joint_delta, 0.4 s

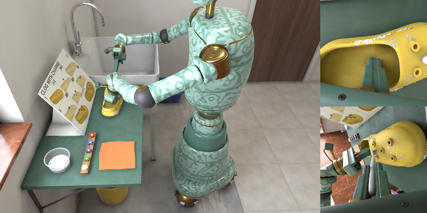R joints 47 38 -38 81 -98 79 -3, 550 -148 131, 13 86 -49, -2 -49 -87, 9. L joints 79 22 -94 80 87 -60 -121, 559 31 35, 24 -34 -91, -37 -90 24, 0. Torso joints 322. Base. Camera 304 1149 939, -1 -77 -64, -100 1 0

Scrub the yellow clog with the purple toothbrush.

R516475479513468481550491 L497497500493500503495500 B500500500
